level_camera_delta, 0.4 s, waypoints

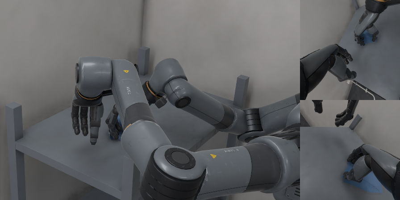R -21 695 1219, -2 100 0, -98 -2 20, 38, tips 17 19 123, 26 71 125, 6 75 124, -15 72 121. L -104 625 1092, 2 100 -8, 28 -8 -96, 36, tips 17 -21 124, 26 -73 124, 6 -73 125, -15 -73 121. Camera 1912, 3 43 90, 100 -7 0

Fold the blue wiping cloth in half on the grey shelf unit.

R500500499500500500491t500509499i500496499m500498500r500495500 L500500500500500500501t500500500i500500500m500500500r500500500
